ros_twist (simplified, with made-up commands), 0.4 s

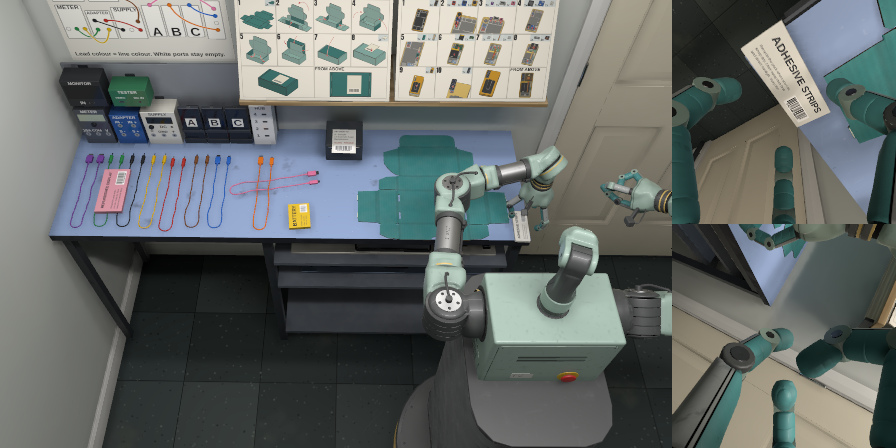R 479 -278 1016, 64 62 -45, 51 9 85, 10, tips 0 0 147, 16 10 109, -17 10 108. L 495 -103 861, 0 0 -100, 6 100 0, 76, tips 0 46 147, 40 -23 147, -40 -23 146. Base. Camera -622 443 2421, 57 1 -82, 1 -100 -1

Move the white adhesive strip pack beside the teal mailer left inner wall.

right_twist: {linear: {x: 0.000, y: 0.000, z: 0.000}, angular: {x: 0.00, y: 0.00, z: 0.00}}
right_gripper: {position: 0.010}
right_thumb: {thumb_x: 0.000, thumb_y: 0.000, thumb_z: 0.000}
right_index: {index_x: 0.000, index_y: 0.000, index_z: 0.000}
right_middle: {middle_x: 0.000, middle_y: 0.000, middle_z: 0.000}
left_twist: {linear: {x: -0.011, y: -0.001, z: -0.074}, angular: {x: 0.01, y: 0.00, z: 0.04}}
left_gripper: {position: 0.076}
left_thumb: {thumb_x: 0.000, thumb_y: 0.000, thumb_z: 0.000}
left_index: {index_x: 0.000, index_y: 0.000, index_z: 0.000}
left_middle: {middle_x: 0.000, middle_y: 0.000, middle_z: 0.000}
cmd_vel: {linear: {x: 0.000, y: 0.000}, angular: {z: 0.000}}
